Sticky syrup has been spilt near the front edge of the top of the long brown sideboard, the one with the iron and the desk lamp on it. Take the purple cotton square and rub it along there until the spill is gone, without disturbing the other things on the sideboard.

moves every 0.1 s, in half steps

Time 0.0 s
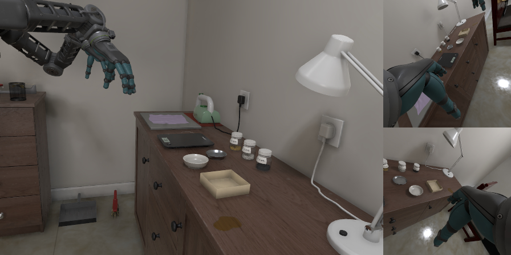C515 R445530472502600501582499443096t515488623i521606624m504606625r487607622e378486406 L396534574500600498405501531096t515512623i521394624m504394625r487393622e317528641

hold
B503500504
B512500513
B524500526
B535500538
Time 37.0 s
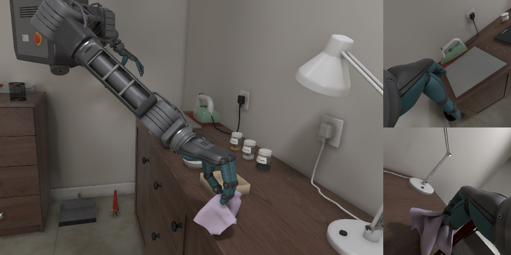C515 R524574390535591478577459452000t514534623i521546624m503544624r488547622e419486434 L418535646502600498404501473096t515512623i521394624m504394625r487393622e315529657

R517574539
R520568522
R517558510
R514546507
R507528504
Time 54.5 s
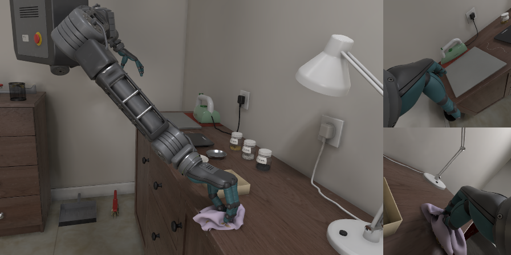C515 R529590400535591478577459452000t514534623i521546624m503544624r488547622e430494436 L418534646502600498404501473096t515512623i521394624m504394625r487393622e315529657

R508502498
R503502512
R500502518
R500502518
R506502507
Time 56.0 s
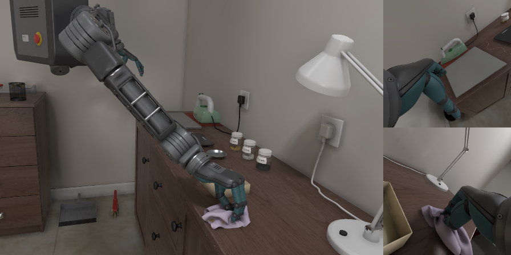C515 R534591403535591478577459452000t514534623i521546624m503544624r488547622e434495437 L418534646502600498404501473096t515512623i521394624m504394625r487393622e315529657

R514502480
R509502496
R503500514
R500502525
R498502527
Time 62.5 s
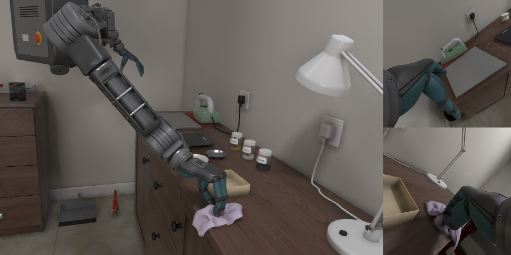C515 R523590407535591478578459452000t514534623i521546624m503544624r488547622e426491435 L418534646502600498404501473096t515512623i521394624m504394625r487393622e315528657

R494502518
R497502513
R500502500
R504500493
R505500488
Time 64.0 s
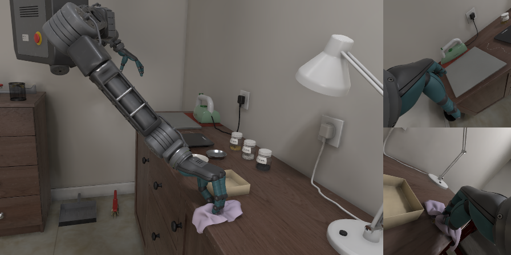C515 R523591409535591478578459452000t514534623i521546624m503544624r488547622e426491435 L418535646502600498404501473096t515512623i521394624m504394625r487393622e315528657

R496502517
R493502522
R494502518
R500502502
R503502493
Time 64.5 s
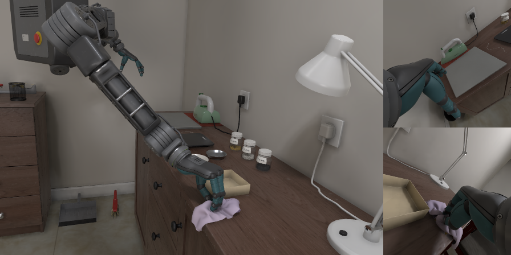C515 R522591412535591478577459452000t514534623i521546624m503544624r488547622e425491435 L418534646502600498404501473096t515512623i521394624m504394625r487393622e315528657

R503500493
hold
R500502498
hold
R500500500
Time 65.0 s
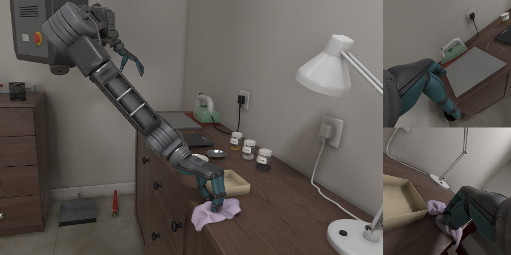C515 R522591412535591478578459452000t514534623i521546624m503544624r488547622e425491435 L418534646502600498404501473096t515512623i521394624m504394625r487393622e315528657

R500486498
R501466494e503462497
R499444486e507436496
R495426479e498426499
R488424468e494424501
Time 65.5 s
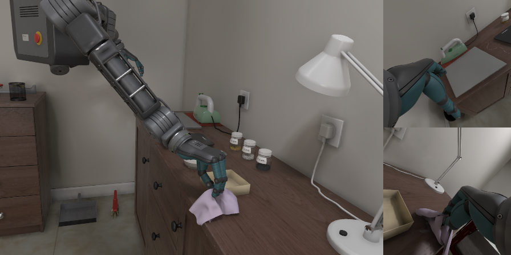C515 R522579409535591478578459452000t514534623i521546624m503544624r488547622e426479434 L418535646502600498404501473096t515512623i521394624m504394625r487393622e315528657

R478432452e484432504
R469448439e466462502
R463462431e461480501
R464476435e476484502
R471482445e492484502
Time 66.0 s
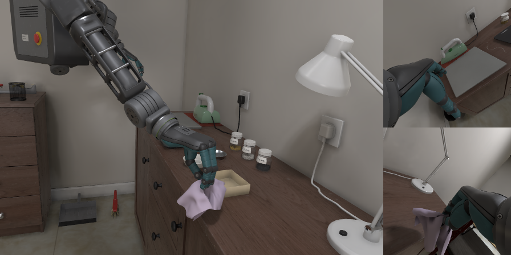C515 R513566392535591478578459452000t514534623i521546624m503544624r488547622e419468435 L418534646502600498404501473096t515512623i521394624m504394625r487393622e315528657

R481490463e500488502
hold
R498500499
hold
hold
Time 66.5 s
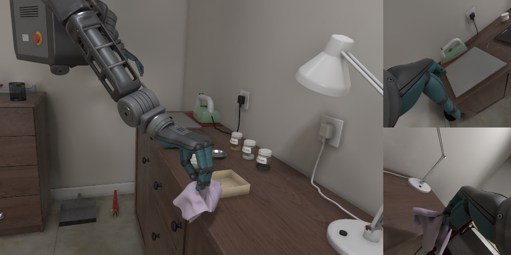C515 R511565388535591478578459452000t514534623i521546624m503544624r488547622e419467435 L418534646502600498404501473096t515512623i521394624m504394625r487393622e315528657

hold
hold
hold
hold
hold
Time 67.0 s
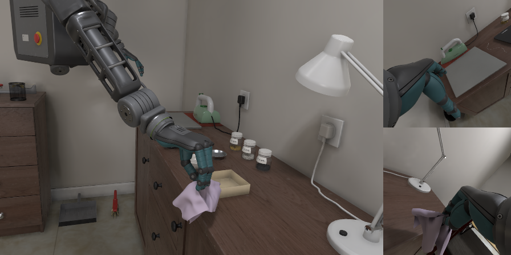C515 R511565388535591478577459452000t514534623i521546624m503544624r488547622e419467435 L418534646502600498404501473096t515512623i521394624m504394625r487393622e315528657

hold
hold
R515492527
R530482559500502500500
R545476586500504502500e571436522
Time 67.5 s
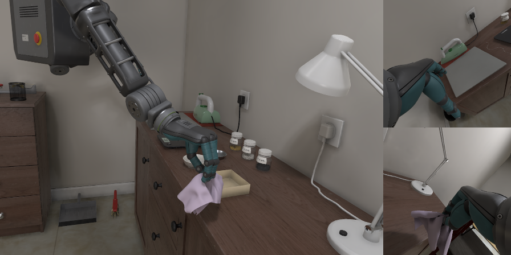C515 R515562397535591478577459451000t514534623i521546624m503544624r488547622e423462436 L418535646502600498404501473096t515512623i521394624m504394625r487393622e315528657

R550474599e577436529
R549478603503498503500e562450528
R545480604503492503500e547464524
R544482607503486503500e538474520
R544486609502482501500e533482517
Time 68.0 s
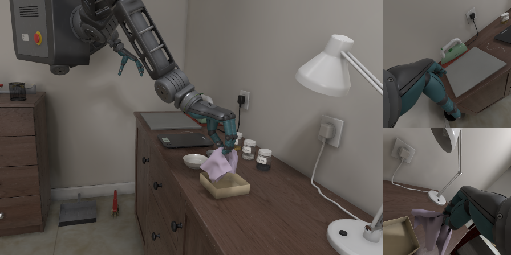C515 R527557422533592481580462454000t514534623i521546624m503544624r488547622e439449443 L418534646502600498404501473096t515512623i521394624m504394625r487393622e315528657

R541492612500482500500
R537496613500482500500
R533500613500480502500
R531500614500480502500
R527500615502480501500e536506514
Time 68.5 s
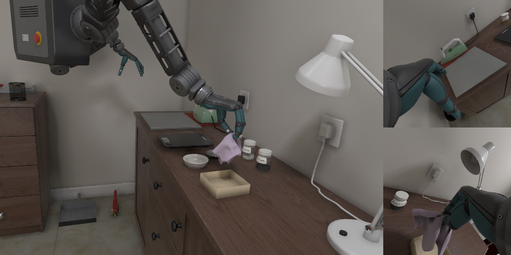C515 R538556457535593487588463471000t514534623i521546624m503544624r488547622e448449447 L418535646502600498404501473096t515512623i521394624m504394625r487393622e315528657

R521498614502480500500e536508514
R517498615500478500500
R513500618500478502500
R509500617500480502500
R503500616502478500500
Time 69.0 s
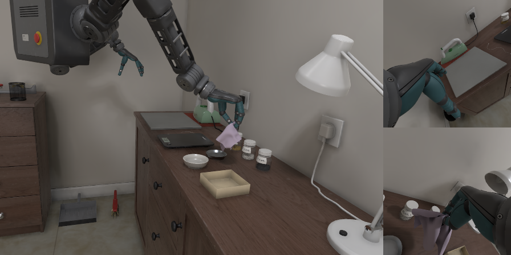C515 R542556486536593494592464487000t514534623i521546624m503544624r488547622e458452451 L418535646502600498404501473096t515512623i521394624m504394625r487393622e315528657

R499500617502478500500
R495498616500478500500
R489498618500478500500
R484500617500478500500
R480500616500476502500
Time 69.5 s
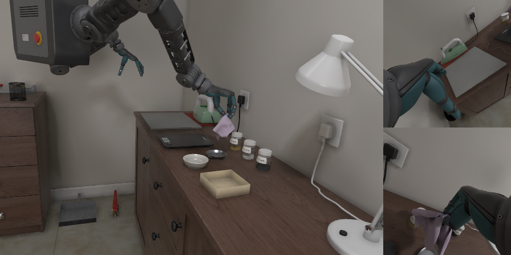C515 R539556521536593502593464508000t514534623i521546624m503544624r488547622e468460455 L418535646502600498404501473096t515512623i521394624m504394625r487393622e315528657

R475500613500476502500
R469500612500476500500
R465500613500476500500
R461500612502476500500
R458498609502476500500
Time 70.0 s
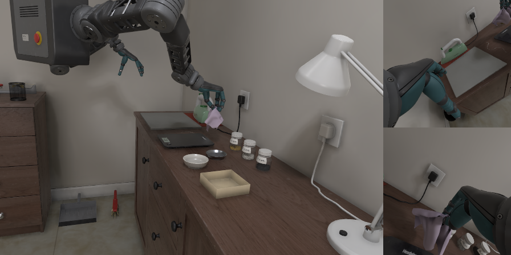C515 R530556553534594511589465529000t514534623i521546624m503544624r488547622e479472462 L418534646502600498404501473096t515512623i521394624m504394625r487393622e315528657

R453498608500476500500
R449500607500476500500
R446500603500476500500
R442498602500476500500
R439500599500476500500
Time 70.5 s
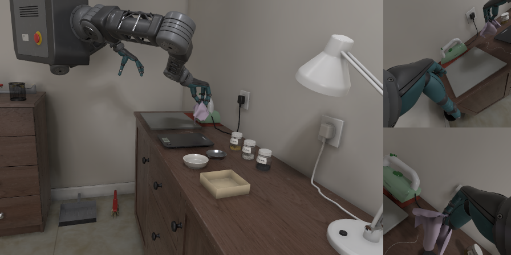C515 R517556579531594517581465546000t514534623i521546624m503544624r488547622e488487474 L418534646502600498404501473096t515512623i521394624m504394625r487393622e315528657

R437502597502476500500
R432506596502476500500
R430508595500476500500
R429510593500476500500e513554573
R427516591502478500500e510550576
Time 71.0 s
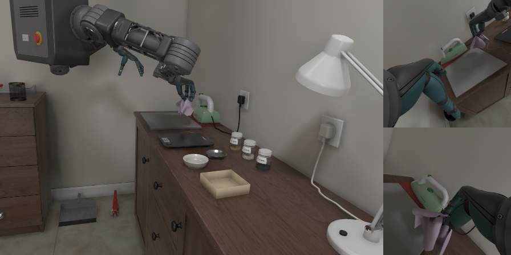C515 R496558608526593524568464565000t514534623i521546624m503544624r488547622e493503492 L418535646502600498404501473096t515512623i521394624m504394625r487393622e315528657

R428526587502478500500
R431538584502480500500
R439556580502482500500
R447572572502486500500
R460576559502490500500
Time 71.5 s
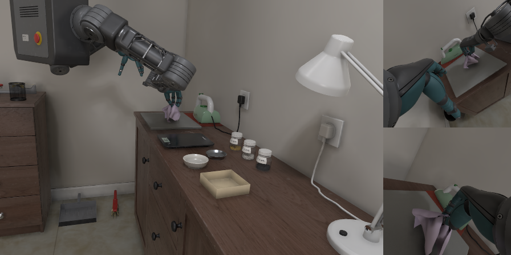C515 R480572630522593529556463574000t514534623i521546624m503544624r488547622e490519512 L418534646502600498404501473096t515512623i521394624m504394625r487393622e315528657

R472572548500494500500e479538550
R480562536500496500500e481528540
R486544528e484522526
R493526512502498500500
hold
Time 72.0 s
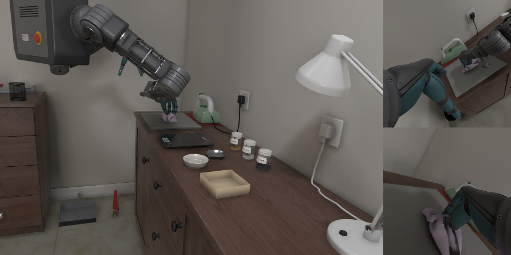C515 R475585637522593531554463576000t514534623i521546624m503545624r488547622e485527521 L418535646502600498404501473096t515512623i521394624m504394625r487393622e315528657

hold
R500500500
hold
Rt503517494i499493496m501499498r499505500
Rt502505499i500508501m501511501r499509500
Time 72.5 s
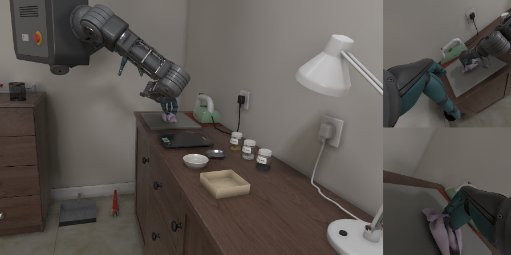C515 R475585637522593531554463576000t514535623i521547624m503546624r487549622e485527521 L418535646502600498404501473096t515512623i521394624m504394625r487393622e315528657

Rt502496501i500517501m500518501r500516500
Rt502492502i499519501m501515500r500513500
Ri499513500m501511500r501509500
Rt500496501i500504500m501505500
Rm500502501r500502500
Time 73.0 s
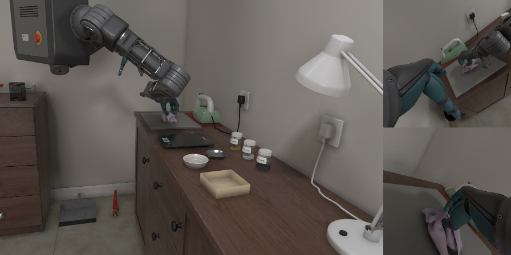C515 R475585637522593531554463576022t515529624i521566625m504565625r488565622e485527521 L418534646502600498404501473096t515512623i521394624m504394625r487393622e315528657

R500498500t500494500i500505500m500506500r500506500
R500486498t500483500i500517500m500517500r500518500
R499472494t500472500i500528500m500526500r500526500
R496458491t500469500i500530500m500531501r500529501
R495446489t500476498i500521499m500524500r500523499
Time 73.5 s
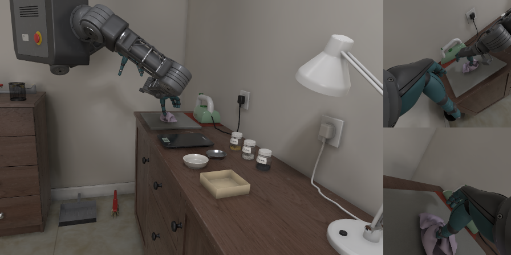C515 R475579636522593531554462576077t515501625i521594626m504593626r487592623e486525520 L418534646502600498404501473096t515512623i521394624m504394625r487393622e315528657

R492436481t500487498m500514499r500514499
R488428476i500505499r500507499e519470483
R484428467e520466479
R482432459
R478438452
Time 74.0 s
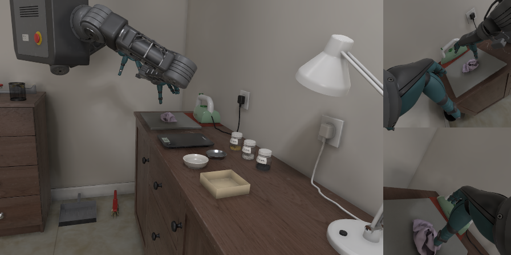C515 R471560628522593531554462575096t515488623i521606624m504606625r487607622e491517514 L418534646502600498404501473096t515512623i521394624m504394625r487393622e315528657

R475444448
R476454452
R480464458
R484472467
R488480476
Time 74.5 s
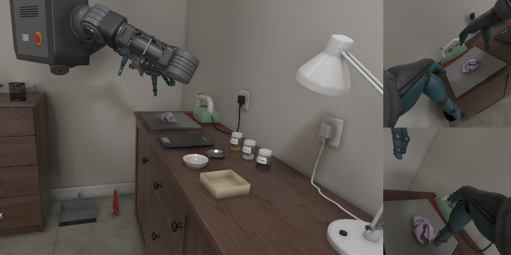C515 R466549616522593531554462575096t515488623i521606624m504606625r487607622e493512506 L418534646502600498404501473096t515512623i521394624m504394625r487393622e315528657

R493490487
hold
hold
hold
hold
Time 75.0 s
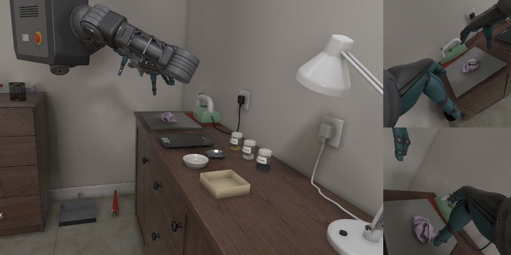C515 R465547614522593531554463576096t515488623i521606624m504606625r487607622e493512505 L418534646502600498404501473096t515512623i521394624m504394625r487393622e315528657

hold
hold
hold
hold
hold
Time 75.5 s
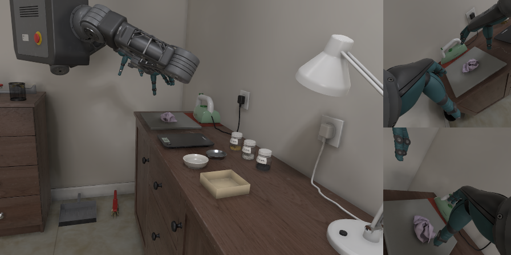C515 R465547614522593531554463576096t515488623i521606624m504606625r487607622e493512505 L418534646502600498404501473096t515512623i521394624m504394625r487393622e315528657

hold
hold
hold
hold
hold
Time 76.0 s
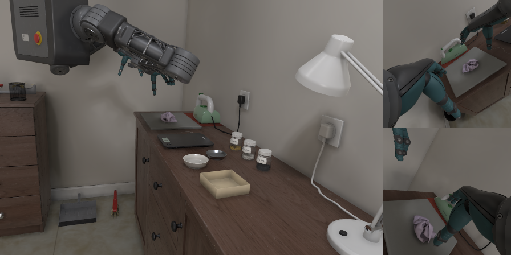C515 R465547614522593531554463576096t515488623i521606624m504606625r487607622e493512505 L418534646502600498404501473096t515512623i521394624m504394625r487393622e315528657

done
